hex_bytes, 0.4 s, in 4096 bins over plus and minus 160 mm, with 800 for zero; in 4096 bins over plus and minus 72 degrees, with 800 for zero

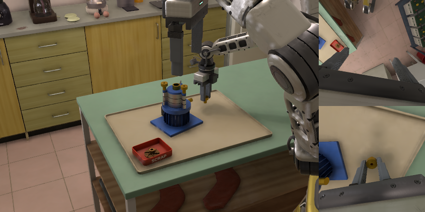R 174 743 1408, 0 100 0, 67 0 74, 26. L 47 274 686, 0 100 0, -37 0 -93, 110. Base. Camera 804, -1 49 87, 100 3 0

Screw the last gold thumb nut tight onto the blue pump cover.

8117CE38B80580261FDAC800800800800800800000800800800
